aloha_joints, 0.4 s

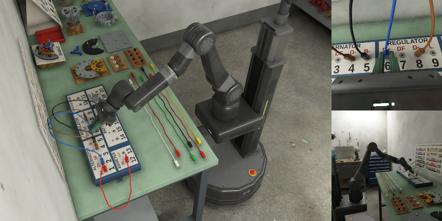R joints -9 35 76 -16 24 21, 754 16 66, 72 -1 -70, 0 -100 0, 11. Torso joints 275. Base. Camera 826 958 1146, -27 -62 -74, -91 42 -1
[-0.149, 0.618, 1.332, -0.282, 0.413, 0.364, 0.10, 0.275, 0.000, 0.000, 0.000]

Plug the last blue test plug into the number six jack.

[-0.148, 0.641, 1.334, -0.286, 0.400, 0.371, 0.00, 0.275, 0.000, 0.000, 0.000]
